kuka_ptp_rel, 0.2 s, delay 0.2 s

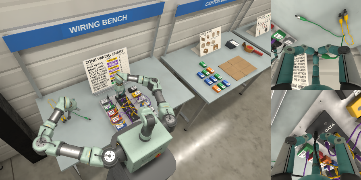R joints 85 26 -85 79 -131 112 3, 578 -147 91, 0 0 -100, -97 -23 0, 26, tips 0 -21 147, 18 11 147, -18 11 147. L joints 98 54 -94 101 -112 78 117, 580 251 177, 36 -26 -90, 3 96 -27, 13, tips 0 15 132, 11 -7 131, -13 -8 132. Torso joints 373. Base. Camera -242 334 1332, 49 -40 -77, -54 -84 9

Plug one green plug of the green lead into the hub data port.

R: PTP_REL {A1 2.92, A2 -0.14, A3 -0.35, A4 -0.42, A5 1.19, A6 2.13, A7 -1.24}
R: GRIP(26.3)
L: PTP_REL {A1 0.29, A2 1.40, A3 3.84, A4 -1.38, A5 2.49, A6 -3.44, A7 -1.19}
L: GRIP(0.0)
